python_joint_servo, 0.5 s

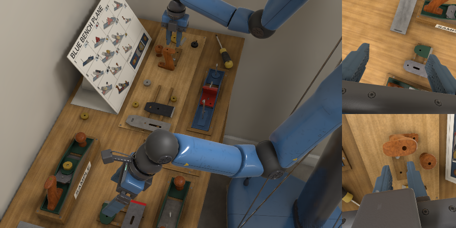R joints 24 18 84 7 -100 -100, 517 -383 118, 6 11 -99, 97 -22 4, 28. L joints 15 20 105 0 -90 159, 630 361 290, 55 15 -82, -5 -98 -20, 94. Torso joints 845. Base. Camera 455 839 1269, 4 -60 -80, -100 -6 0
right.servo_j([0.425, 0.309, 1.458, 0.126, -1.754, -1.750])
right.gripper.move(0.028)
left.servo_j([0.261, 0.352, 1.832, 0.002, -1.574, 2.773])
left.gripper.move(0.094)
torso.move(0.845)
base.move(0.000, 0.000, 0.000)

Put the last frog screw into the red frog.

right.servo_j([0.445, 0.336, 1.276, 0.127, -1.635, -1.785])
left.servo_j([0.260, 0.352, 1.830, 0.001, -1.574, 2.774])
